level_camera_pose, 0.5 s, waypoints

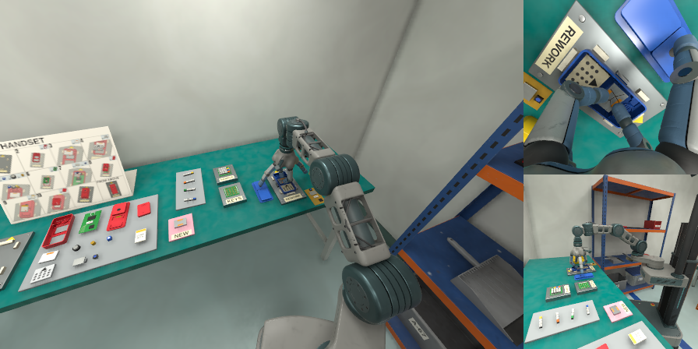R 100 613 652, 0 100 1, -35 0 94, 14, tips 0 -17 155, 112 0 147, 0 16 155, -112 0 148. Camera 649, 0 67 74, 100 0 0
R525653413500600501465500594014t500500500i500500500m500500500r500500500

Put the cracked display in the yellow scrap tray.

R533645415499599510465490593000t500507497i488500507m500489494r513500508
